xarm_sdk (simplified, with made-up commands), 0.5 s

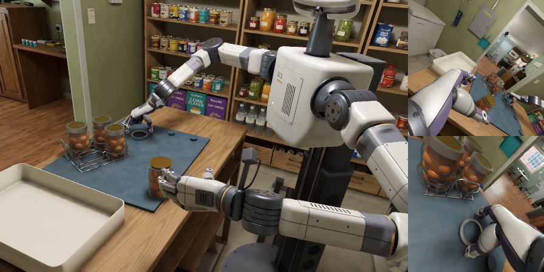R 576 -373 38, 2 0 -100, 99 -12 2, 87, tips 15 -4 125, 24 97 126, 6 98 126, -10 40 66, -21 39 59. L 485 233 228, 0 -97 -26, -100 0 0, 96, tips 15 9 124, 21 -102 125, 4 -102 126, -13 -103 122, -27 -99 105. Base. Camera 612 801 623, -24 -86 -45, -97 23 8
right.set_servo_cartesian([576.2, -373.1, 37.6, 179.0, -0.1, 83.3])
right.set_gripper_position(769)
right.move_thumb(15.1, -4.1, 124.8)
right.move_index(23.8, 97.5, 125.8)
right.move_middle(6.2, 98.1, 125.6)
right.move_ring(-9.7, 39.9, 66.1)
right.move_little(-20.9, 39.2, 59.4)
left.set_servo_cartesian([485.0, 233.0, 227.5, 179.8, -75.2, -90.0])
left.set_gripper_position(850)
left.move_thumb(15.0, 8.7, 124.1)
left.move_index(21.1, -102.4, 125.2)
left.move_middle(3.9, -102.5, 125.5)
left.move_ring(-12.6, -102.6, 121.7)
left.move_little(-27.5, -98.5, 105.3)
base.move(0.0, 0.0, 0.0)

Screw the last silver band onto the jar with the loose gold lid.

right.set_servo_cartesian([575.5, -372.2, 29.5, 178.9, 0.3, 83.4])
right.set_gripper_position(623)
right.move_thumb(15.1, 6.0, 124.8)
right.move_index(23.8, 86.5, 125.8)
right.move_middle(6.2, 87.1, 125.6)
right.move_ring(-9.8, 39.8, 66.1)
right.move_little(-21.5, 39.3, 59.0)
left.set_servo_cartesian([484.9, 233.1, 227.6, 179.9, -75.2, -90.1])
left.move_thumb(15.0, 8.8, 124.3)
left.move_index(21.0, -102.3, 125.2)
left.move_middle(3.9, -102.6, 125.5)
left.move_ring(-12.6, -102.4, 121.7)
left.move_little(-28.3, -101.7, 103.3)
